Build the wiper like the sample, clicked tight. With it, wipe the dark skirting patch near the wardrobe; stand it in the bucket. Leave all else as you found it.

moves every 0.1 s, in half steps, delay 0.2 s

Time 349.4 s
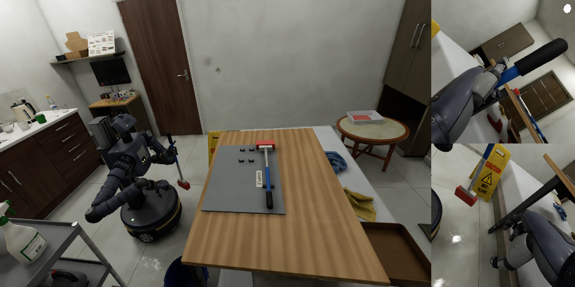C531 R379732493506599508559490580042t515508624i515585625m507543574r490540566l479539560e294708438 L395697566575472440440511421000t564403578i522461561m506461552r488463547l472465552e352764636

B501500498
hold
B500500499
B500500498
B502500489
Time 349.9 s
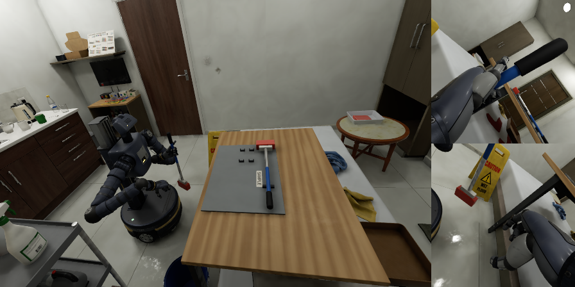C531 R378732492506599508560490580042t515508624i515585625m507543574r490540566l479539560e293708438 L395697565574472439439511421000t564403578i522461561m506461552r488463547l472465552e353764635

B505500475
R499500498 B508500464
B507500467
B504500482
R501498502 B501500495
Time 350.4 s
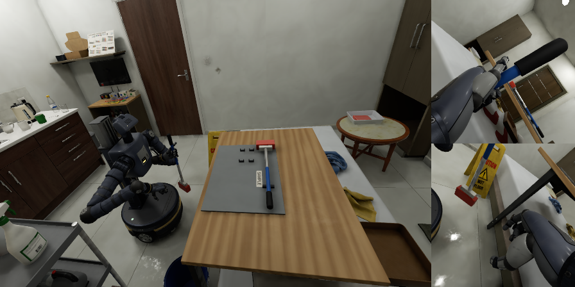C531 R373732485507599508566490574042t515508624i515585625m507543574r490540566l479539560e284709439 L397697556569472433433511427000t564403578i522461561m506461552r488463547l472465552e360764630

B500500499
R501500502 B501500497
L500500500 B501500495
B502500493
B502500491
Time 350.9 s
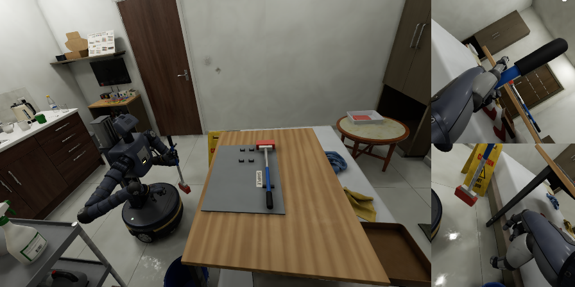C531 R372731484507599508567490573042t515508624i515585625m507543574r490540566l479539560e283708439 L397697555568472432432511428000t564403578i522461561m506461552r488463547l472465552e362764629

B502500489
B502500488
B503500487
B503500486
B503500485
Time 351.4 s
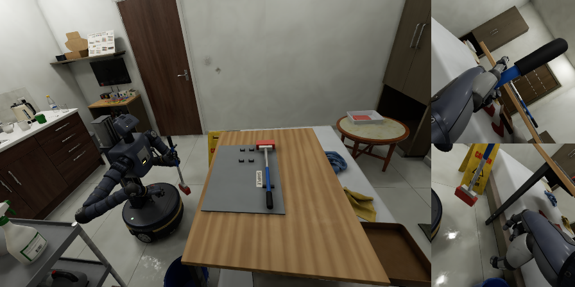C531 R370731480507599507570490570042t515508624i515585625m507543574r490540566l479539560e278708439 L397697550565472429429511431000t564403578i522461561m506461552r488463547l472465552e365764626

B504500484
B504500483
B504500482
B503500482
B504500482
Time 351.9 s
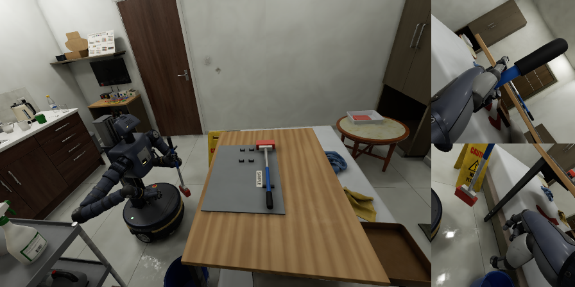C531 R366732476508599507575490566042t515508624i515585625m507543574r490540566l479539560e272708440 L397697544560472425425511435000t564403578i522461561m506461552r488463547l472465552e370764621

B504500483
R500500500 B504500483
B503500483
B503500483
B504500483
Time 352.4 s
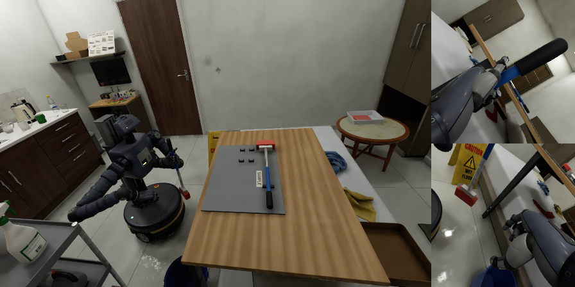C531 R361732471508599506579490561042t515508624i515585625m507543574r490540566l479539560e265708442 L397697537555472421420511440000t564403578i522461561m506461552r488463547l472465552e375764616

B504500484
B503500486
B503500487
B503500488
B502500489
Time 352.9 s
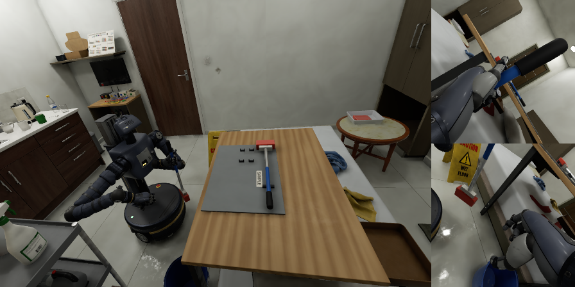C531 R357732467508599506582490556042t515508624i515585625m507543574r490540566l479539560e259708444 L396697531551472419417511445000t564403578i522461561m506461552r488463547l472465552e379764611

B502500491
B502500492
B501500494
B500500496
B500500498
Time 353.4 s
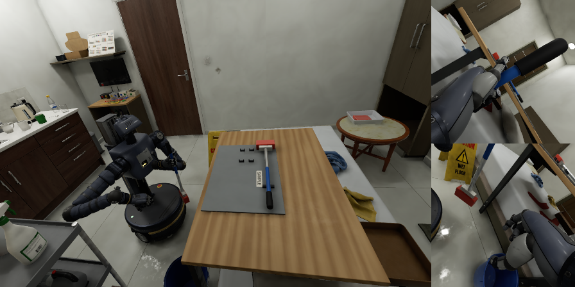C531 R354732465509599506584490553042t515508624i515585625m507543574r490540566l479539560e256708445 L396697527548472417415510448000t564403578i522461561m506461552r488463547l472465552e381764608

hold
B501500499
hold
B500500499
B500500498
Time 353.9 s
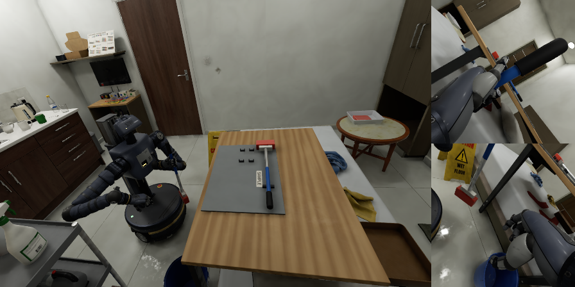C531 R354732465509599506584490553042t515508624i515585625m507543574r490540566l479539560e255708445 L396697527548472417415511448000t564403578i522461561m506461552r488463547l472465552e381764607

B501500497
B501500496
B501500496
B501500495
B501500495
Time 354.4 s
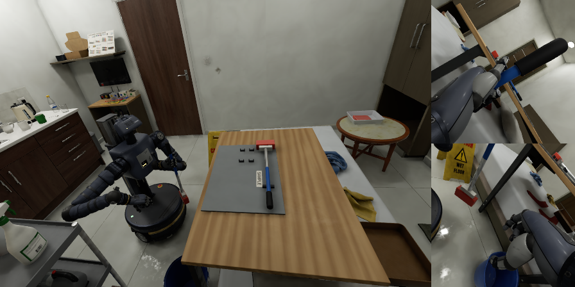C531 R353732464509599505585490552042t515508624i515585625m507543574r490540566l479539560e254708445 L396697526547472416415511449000t564403578i522461561m506461552r488463547l472465552e382764607

B501500495
B501500494
B501500493
B501500493
B502500493
